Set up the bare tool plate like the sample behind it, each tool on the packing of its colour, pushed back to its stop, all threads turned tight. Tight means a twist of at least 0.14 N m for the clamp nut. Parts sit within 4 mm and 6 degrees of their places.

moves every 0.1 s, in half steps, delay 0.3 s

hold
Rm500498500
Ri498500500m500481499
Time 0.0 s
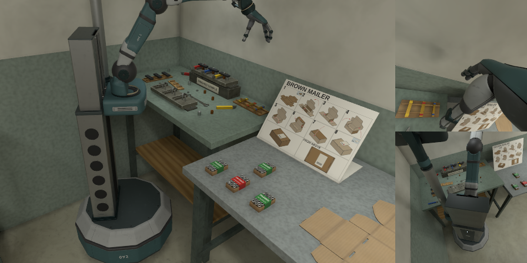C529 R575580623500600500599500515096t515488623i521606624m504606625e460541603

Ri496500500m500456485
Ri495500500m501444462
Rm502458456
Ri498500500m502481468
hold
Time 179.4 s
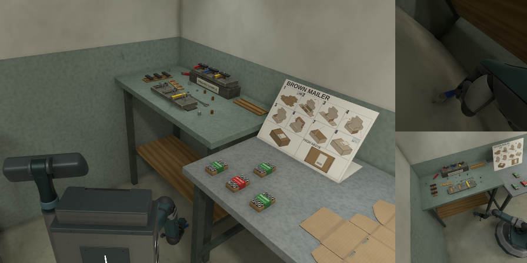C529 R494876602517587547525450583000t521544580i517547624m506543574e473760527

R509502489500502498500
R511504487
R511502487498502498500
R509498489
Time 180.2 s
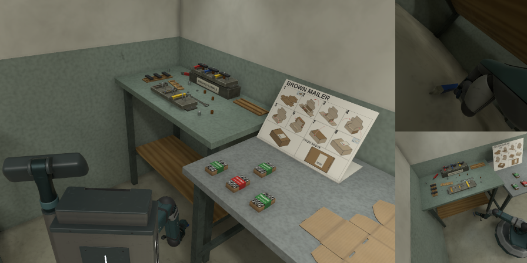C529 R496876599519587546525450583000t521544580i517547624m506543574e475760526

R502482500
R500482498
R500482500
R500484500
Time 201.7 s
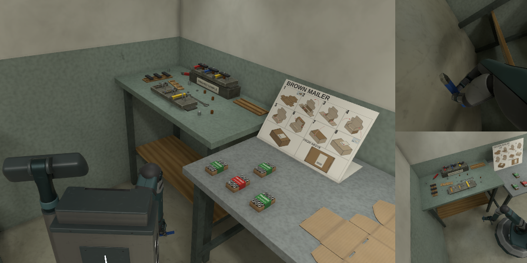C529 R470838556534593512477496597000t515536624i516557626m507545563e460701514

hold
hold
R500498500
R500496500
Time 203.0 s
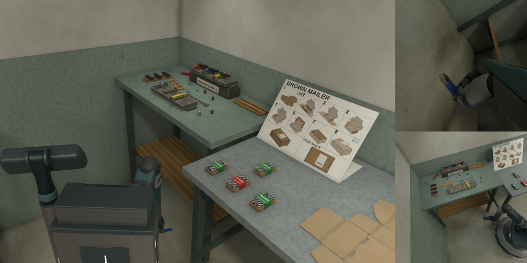C529 R468828553534593512476496597000t515536624i516557626m507545563e459691511

R500458500e500458500
R500458500e500458500
R500458500e500458500
R500460500e500460502
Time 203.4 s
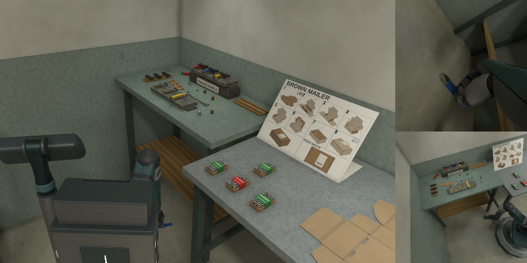C529 R468817553534593512476496597000t515536624i516557626m507545563e459681510

R500460500e500460502
R500458500e500458500
R500456500t501516495i503483493e500456498
R500458500e500458498
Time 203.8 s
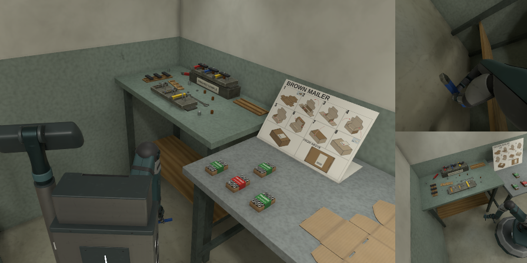C529 R468809553534593512476496597000t515536624i516557626m507545563e459672510

R500460500e500458500
R500460500e500460500
R500460500e500460500
R500460500e500460500
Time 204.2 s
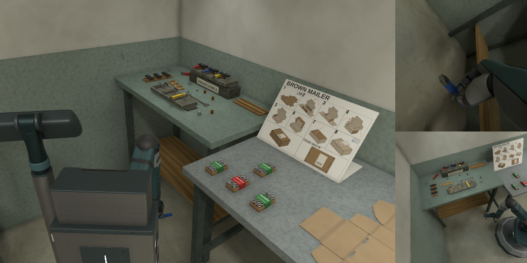C529 R468800553534593512476496597000t515536624i517557626m507545563e459663510

R500460500e500460500
R500460500e500458500
R500460500e500458500
R500460500t503517494e500458500
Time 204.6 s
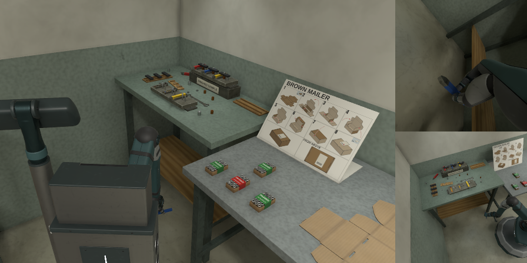C529 R468791553534593512476496597000t514536624i517557626m507545563e459655510

R500458500e500458500
R500456500e500456498
R500456500e500456498
R500458498e500458500
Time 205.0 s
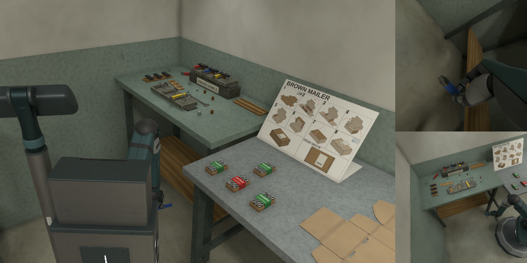C529 R468782553534593512476496597000t514536624i517557626m507545563e459646510

R500458500e500456500
R500460500e500458500
R500460500e500460500
R500458500e500458500
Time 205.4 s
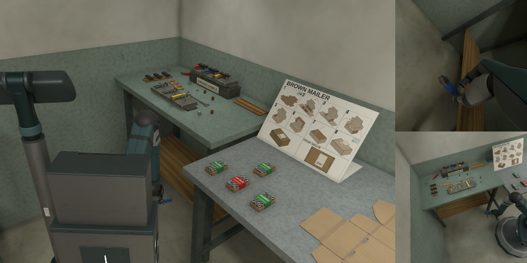C529 R468773553534593512476496597000t515536624i517557626m507545563e459637510

R500458500e500456500
R500458500e500458500
R500458500e500458500
R500456500e500456500
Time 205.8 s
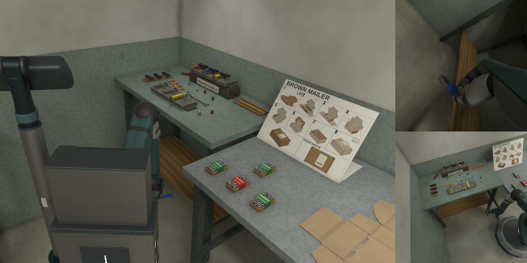C529 R468765553534593512476496597000t515536624i517557626m507545563e459628510

R500456500e500456500
R500456500e500456498
R500460500e500458498
R500462500e500462500
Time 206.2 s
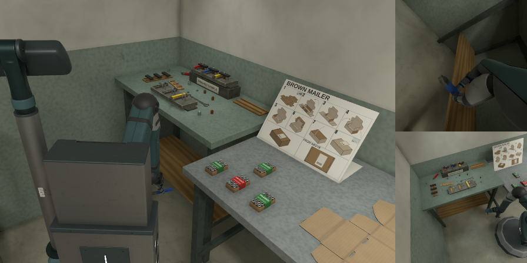C529 R468755553534593512476496597000t515536624i517557626m507545563e459619510

R500462500e500460500
R500462500t504517494e500462500
R500464500e500464502
R500468500e502466506
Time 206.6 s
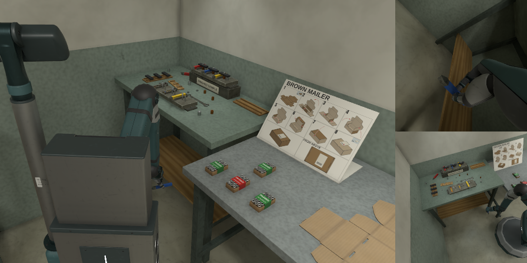C529 R468747553534593512476496597000t515536624i517557626m507545563e459611510

R500474500e501474508
R500482500e502480504
R500488500e500488500
hold
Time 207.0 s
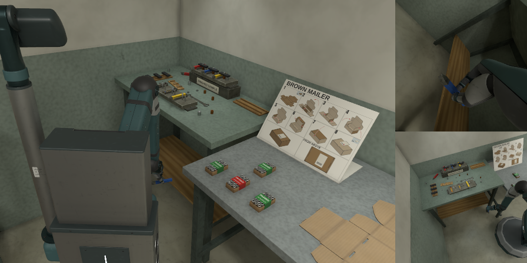C529 R468740553534593512476496597000t516536625i517557626m507545563e459603511

hold
hold
R500496500
R500492500e500490498
R500484498e500484500
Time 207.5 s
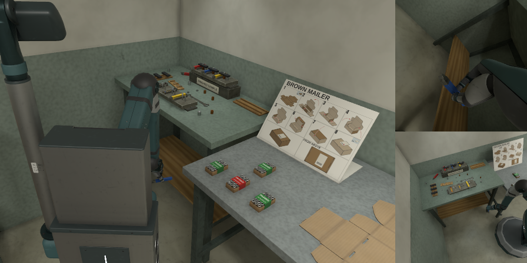C529 R468738553534593512476496597000t516536625i517557626m507545563e459601512

R500478500e500478500
R500472500e500472500
R500466500e500466500
R500460500e500458500
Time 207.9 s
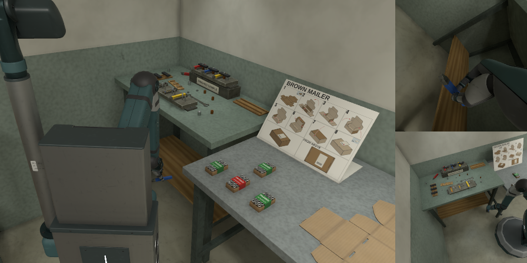C529 R468736553534593512476496597000t516536625i517557626m507545563e459599511

R500454500e500454496
R500448500e499448492
R500448500e499448492
R500456500e500456498
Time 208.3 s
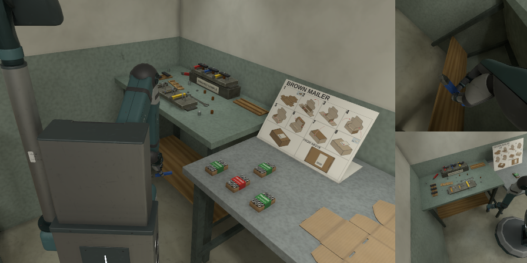C529 R468728553534593512476496597000t516536625i517557626m507545563e459592511

R500458500e500458500
R500458500e500458500
R500456498e500456500
R500458500e500458500
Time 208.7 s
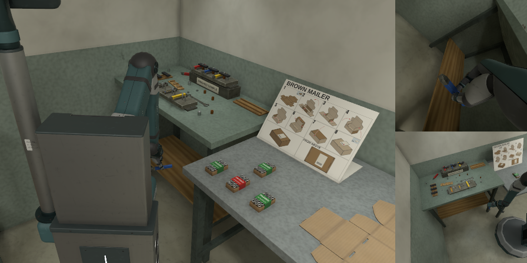C529 R468718553534593512476496597000t516536625i517557626m507545563e459582510

R500460500e500460500
R500458500e500458498
R500458500e500458500
R500456500e500456500
